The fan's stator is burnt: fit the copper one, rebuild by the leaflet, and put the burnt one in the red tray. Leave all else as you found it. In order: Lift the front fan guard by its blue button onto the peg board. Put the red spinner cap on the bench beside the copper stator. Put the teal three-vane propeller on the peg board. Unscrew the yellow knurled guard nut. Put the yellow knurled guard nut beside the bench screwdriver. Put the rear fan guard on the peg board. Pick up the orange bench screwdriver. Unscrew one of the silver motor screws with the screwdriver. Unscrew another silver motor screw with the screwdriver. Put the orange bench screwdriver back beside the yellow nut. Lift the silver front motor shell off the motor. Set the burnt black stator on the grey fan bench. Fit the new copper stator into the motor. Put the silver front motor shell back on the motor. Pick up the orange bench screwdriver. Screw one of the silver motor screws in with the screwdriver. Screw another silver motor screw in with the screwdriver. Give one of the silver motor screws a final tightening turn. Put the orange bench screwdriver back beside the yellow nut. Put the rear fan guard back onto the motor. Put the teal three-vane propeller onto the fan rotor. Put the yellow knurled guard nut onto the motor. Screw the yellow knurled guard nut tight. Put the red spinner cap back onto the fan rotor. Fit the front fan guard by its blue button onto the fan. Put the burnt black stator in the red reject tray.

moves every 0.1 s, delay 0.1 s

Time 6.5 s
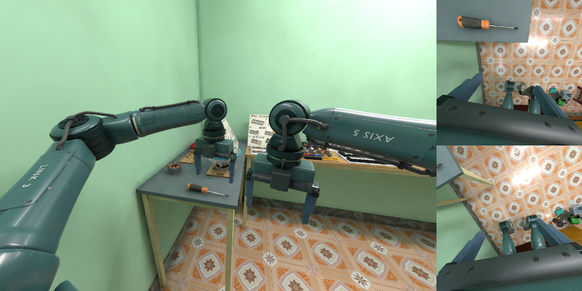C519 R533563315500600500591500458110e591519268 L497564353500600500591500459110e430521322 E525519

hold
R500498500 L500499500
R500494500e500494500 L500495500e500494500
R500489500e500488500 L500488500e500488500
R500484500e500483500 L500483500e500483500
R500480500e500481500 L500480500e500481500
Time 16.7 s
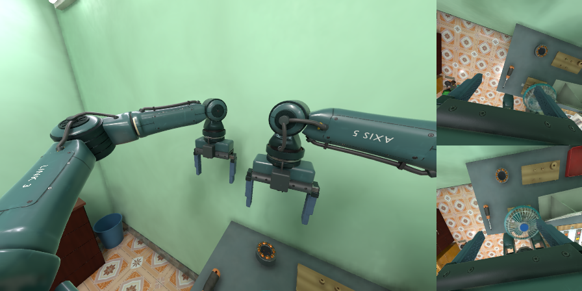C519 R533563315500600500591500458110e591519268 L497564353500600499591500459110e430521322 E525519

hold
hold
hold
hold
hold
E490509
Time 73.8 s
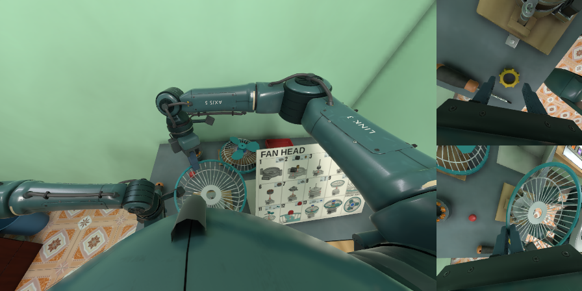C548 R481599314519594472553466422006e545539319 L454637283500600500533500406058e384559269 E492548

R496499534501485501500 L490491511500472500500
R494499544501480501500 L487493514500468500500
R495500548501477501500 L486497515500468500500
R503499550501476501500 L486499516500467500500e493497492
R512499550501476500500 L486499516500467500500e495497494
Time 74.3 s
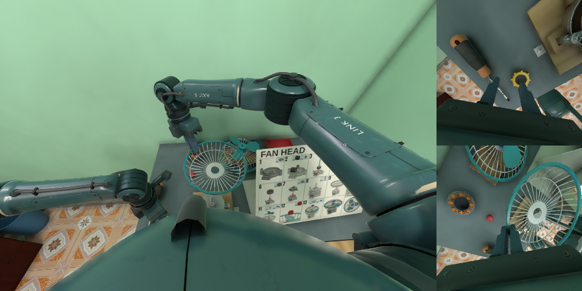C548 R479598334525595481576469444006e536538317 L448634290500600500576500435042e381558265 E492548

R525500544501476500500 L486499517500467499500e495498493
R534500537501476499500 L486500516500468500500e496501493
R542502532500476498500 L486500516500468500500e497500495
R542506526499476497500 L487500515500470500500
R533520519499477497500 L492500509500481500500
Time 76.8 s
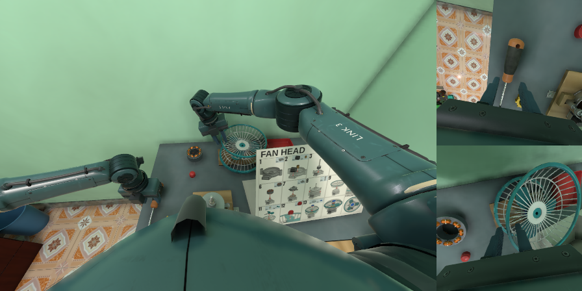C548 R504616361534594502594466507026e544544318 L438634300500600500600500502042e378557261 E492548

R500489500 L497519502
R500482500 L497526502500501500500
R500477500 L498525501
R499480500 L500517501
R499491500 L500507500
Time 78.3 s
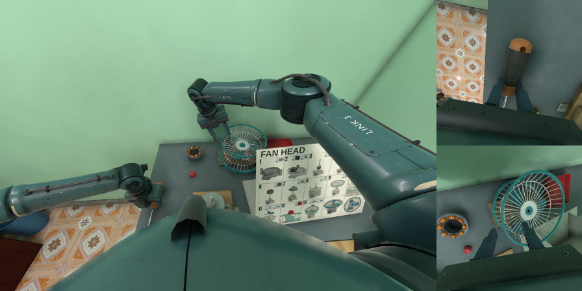C548 R504607361535594502593465507052e545539319 L437645301500600500600500501026e380562262 E492548

R500484483498493506500 L500481500
R501473473496489510500 L503468499499505497500
R501467466495486513500 L507459497496515492500e491478497
R501464463495485513500 L514457495495524488500
R501463462496484513500 L521460493495528484500
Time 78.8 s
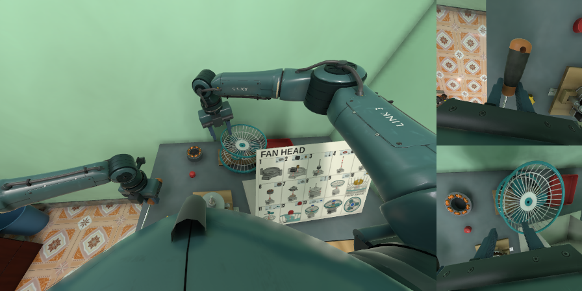C548 R504597350522598502595479524052e561533320 L439633301506600497599494491026e378556260 E492548

R500462461497484514500 L527462491496530482500
R500461461497484514500 L530464491497531480500
R501462462498484513500 L532465491499530479500
R500463463499484513500 L532465490501528478500
R500462462500483514500 L532465490503527477500
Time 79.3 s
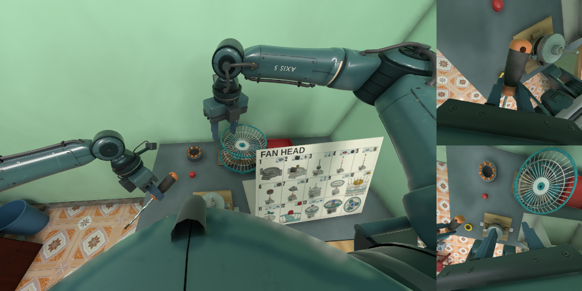C548 R505574327494600500584505554052e584525314 L455610296536591479567459438026e377551261 E492548

R500461461501483514500e526490487 L531465490505527476500
R500461462502484514500 L531464490506526475500
R500461462502484514500 L531464491507524474500
R501461461503484514500 L531463491509522473500e507506508
R501460462504485514500 L531463491511521472500e508508508
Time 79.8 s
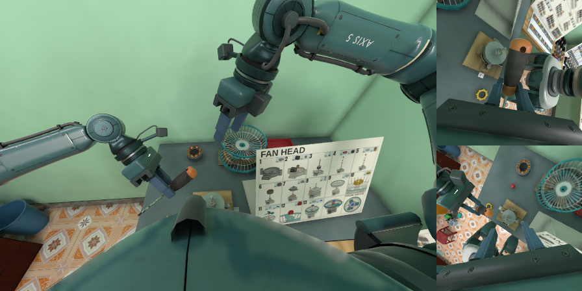C548 R505553306468595498559522578052e597521307 L473590290561571464507451413026e380554265 E492548

R496469463505486513500 L530464491512519472500e509511508
R487488465504488511500 L527467492511516474500
R481507474503491508500 L519475495508511481500
R480522488 L508489498504505491500
R486522496
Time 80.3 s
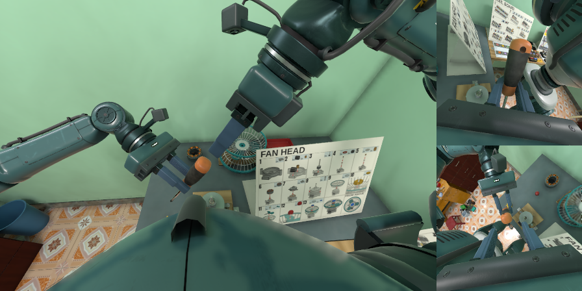C548 R500546289451587497537524590052e596521308 L486573287576548456463475410026e384559269 E492548

R493511499 L500500500
hold
hold
hold
hold
R494510499e495501503
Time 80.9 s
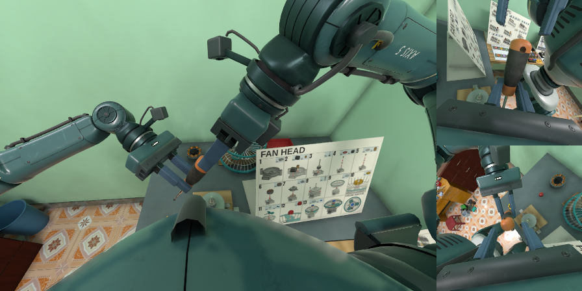C548 R497550288450587496537525590052e595523309 L487573287576548456463476410026e384559269 E492548

R487519498e488503507
R483525497e483505509
R483527498
R487523499
R491516499
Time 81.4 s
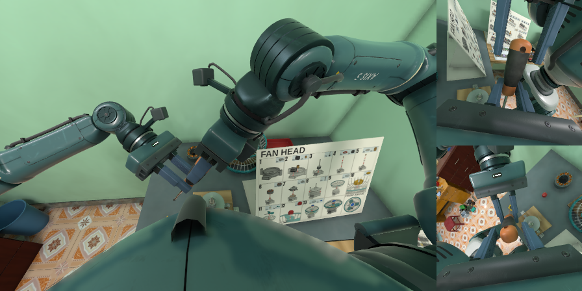C548 R490562288451587496537525590052e587526313 L487573287576548456463475410026e384559269 E492548

R495509499
hold
R500500500
hold
R500500500500500500460
R500500500500500500460
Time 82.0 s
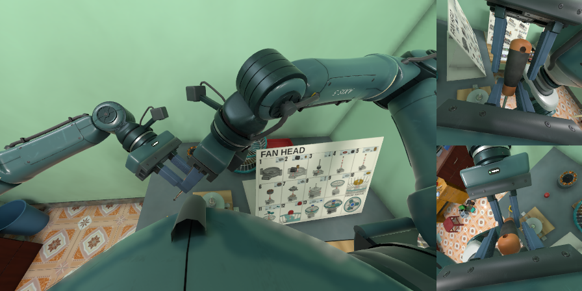C548 R488565287450587496537525590052e586527314 L486573287576548456463476410026e384559269 E492548

R500500500500500500460
R500500500500500500461
hold
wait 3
L500500500500500500516
hold
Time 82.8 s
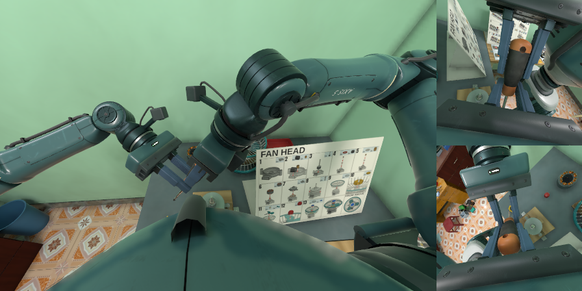C548 R488565287450587497537525590033e586527314 L486573287576548456463475410026e384559269 E492548

hold
hold
hold
hold
L494497503
L483490510
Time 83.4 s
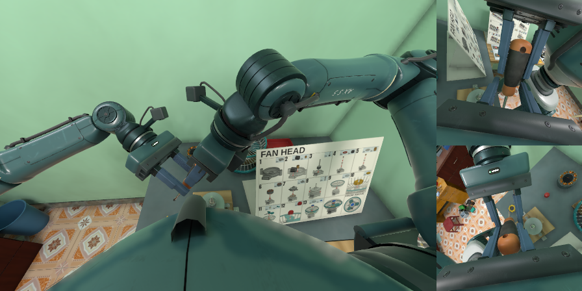C548 R488565287451587496537525590033e586527314 L486573287576548456463475410042e384559269 E492548

L470486513
L458487509
L450490504e479486472
L447493499
L449495497
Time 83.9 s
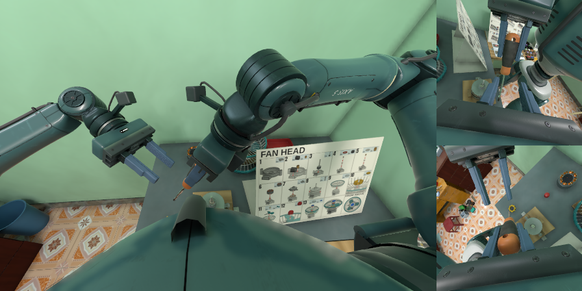C548 R488565287450587496537525590033e586527314 L465567291576548456464476410042e375553257 E492548

L453497497
L467498497
L486499498
hold
hold
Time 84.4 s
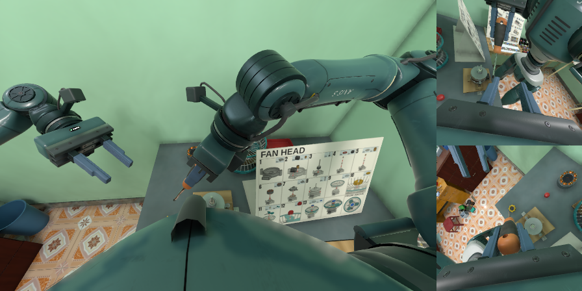C548 R488566287451587496537525590033e586528314 L448565289576548456463476410042e371550248 E492548

L500500500
R503499502497507498500
R508498504490520494500
R511496505486529492500
R512496504486532491500
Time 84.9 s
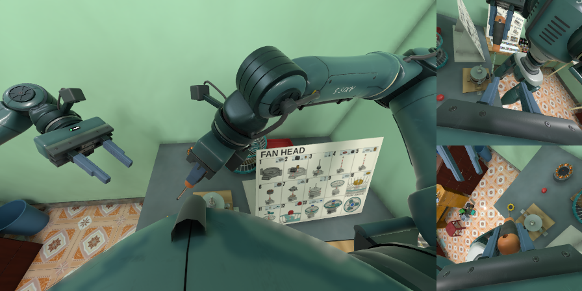C548 R490565288454589497550529582033e586526314 L448565289576548456463476410042e371550248 E492548

R512497504487532491500e499486498
R512497505487533491500e500484497
R512496505488533491500e500485497
R513496505490533491500e500486497
R513496505491533492500e500487496
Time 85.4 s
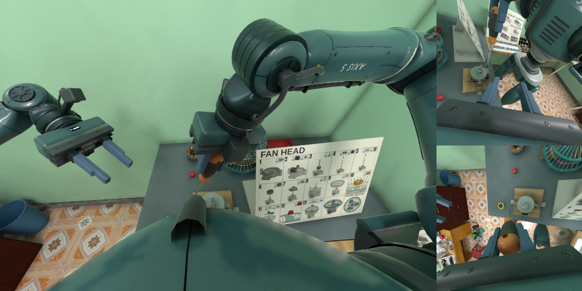C548 R496563291469595498591530528033e585518312 L448565289576548456463476410042e371550248 E492548

R512497504492534492500e500486496
R513498505493535491500e499485496
R513499505494534491500e499486496
R512501505495535492500e499488496
R512504505497535492500e497489496
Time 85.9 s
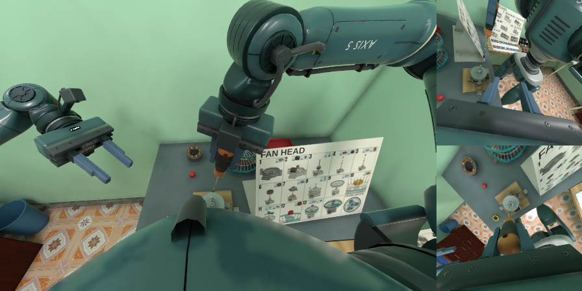C548 R504562294487599499589512456033e585510310 L448565289576548456463476410042e371550248 E492548

R511507504498534492500e495489497
R508511503499533492500
R505524501499526494500
R502541500
R501547500500502499500
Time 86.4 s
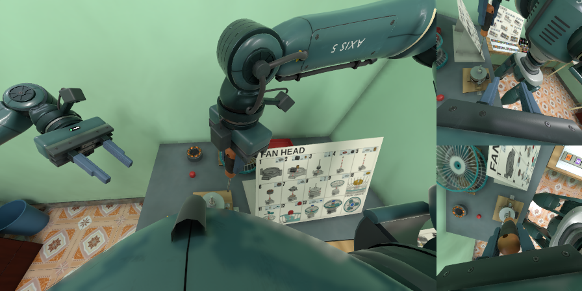C548 R508569296500600500554500416033e582507310 L448565289576548456463476410042e371550249 E492548

R501541500
R500527499e497511505
R500512500 L500500500
hold
R500499500
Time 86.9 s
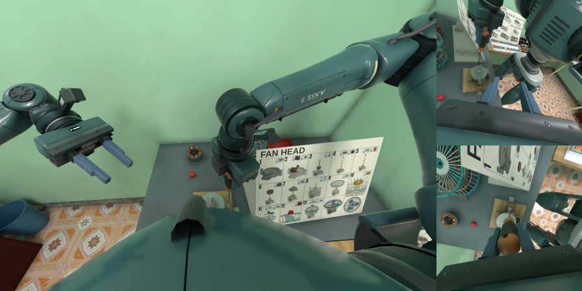C548 R509587296501600500552500415033e580515314 L448565289576548456463476410042e371550249 E492548

hold
hold
hold
R501500500500523501500
R501500500500546501500
R501500500500553500500e498492498
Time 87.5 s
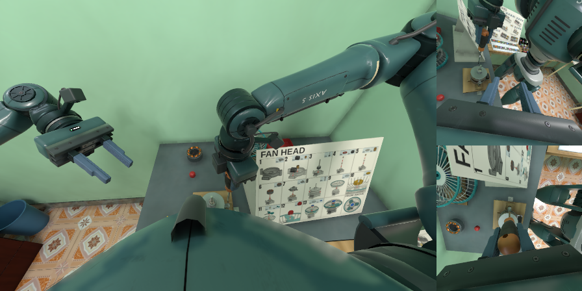C548 R509587296500600500530500405033e580515313 L448565289576548456463476410042e371550249 E492548

R500500500500552500500
R500499500500553500500
R500499499500553500500e497492498
R500500500500553500500
R500500500500553500500
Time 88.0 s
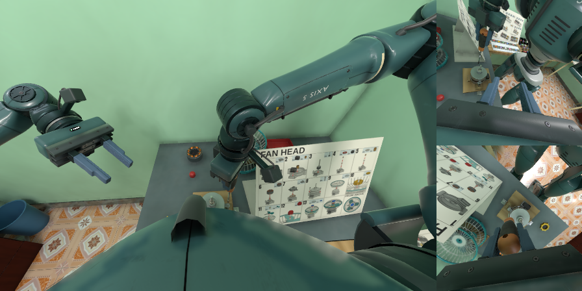C548 R509587295501600500428501430033e579511312 L448565289576548456463476410042e371550249 E492548

R500500500500553500500e498491497
R500499500500553500500
R500499500500554500500
R500500500500550500500
R500500500500531500500
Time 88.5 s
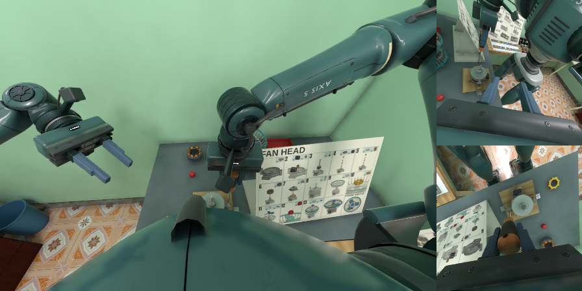C548 R509586295500600500401500514033e578507311 L448565289576548456463475410042e371550249 E492548

R500500500500511500500
hold
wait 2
R500501500e499498500
R500503499e499498500
R500504499e500500501
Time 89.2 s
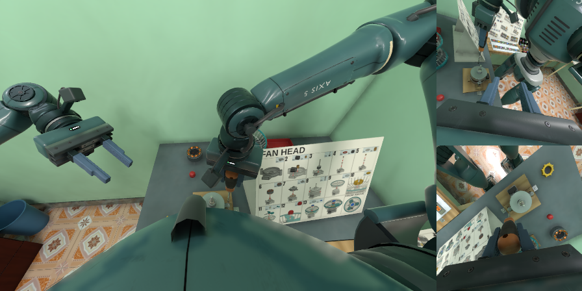C548 R509587295501600500405501532033e578506311 L448565289576548456463476410042e371550249 E492548

R500504500e499501501
R500505500
R500505500
R500505500
R500505500
